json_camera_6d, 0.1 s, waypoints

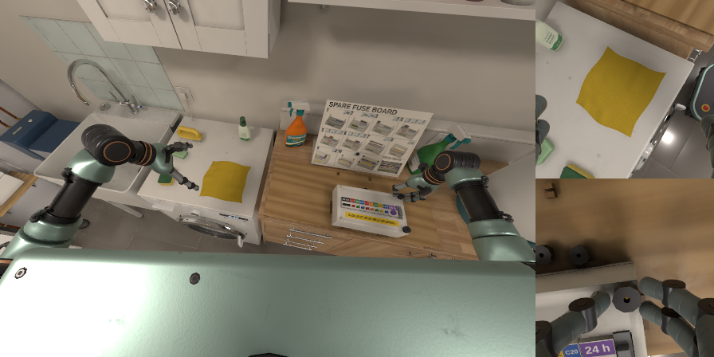R 540 69 719, 0 48 87, 96 25 -14, 24, tips 0 -21 146, 12 20 146, -12 20 146. L -259 -40 598, 33 13 93, 29 93 -24, 126, tips 0 75 145, 12 -74 147, -12 -74 147. Base. Camera 760, 0 -49 -87
{"right": {"position": [0.540, 0.069, 0.719], "rotation": [0.290, -0.837, 0.464, 0.957, 0.255, -0.138], "gripper": 0.024, "thumb": [0.000, -0.021, 0.146], "index": [0.012, 0.020, 0.146], "middle": [-0.012, 0.020, 0.146]}, "left": {"position": [-0.259, -0.040, 0.598], "rotation": [0.897, -0.350, -0.270, 0.291, 0.927, -0.236], "gripper": 0.126, "thumb": [0.000, 0.075, 0.145], "index": [0.012, -0.074, 0.147], "middle": [-0.012, -0.074, 0.147]}, "base": [0.000, 0.000, 0.000]}

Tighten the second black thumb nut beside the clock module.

{"right": {"position": [0.540, 0.070, 0.718], "rotation": [-0.236, -0.853, 0.465, 0.972, -0.204, 0.120], "gripper": 0.026, "thumb": [0.000, -0.021, 0.146], "index": [0.012, 0.020, 0.146], "middle": [-0.012, 0.020, 0.146]}, "left": {"position": [-0.259, -0.040, 0.598], "rotation": [0.896, -0.352, -0.272, 0.291, 0.926, -0.239], "gripper": 0.126, "thumb": [0.000, 0.075, 0.145], "index": [0.012, -0.074, 0.147], "middle": [-0.012, -0.074, 0.147]}, "base": [0.000, 0.000, 0.000]}
